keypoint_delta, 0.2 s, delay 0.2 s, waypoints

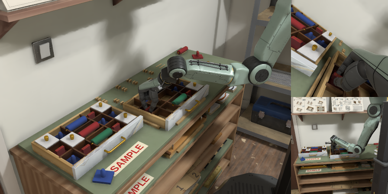R 8 714 1102, -1 100 1, -77 -1 64, 1, tips 19 41 149, 22 67 150, 8 54 75, -14 52 68. Base. Camera 777, 0 51 86, 100 1 0

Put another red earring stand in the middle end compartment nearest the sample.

R500500500504500497496500502t500498500i500502500m500500500r500500500 B500500501
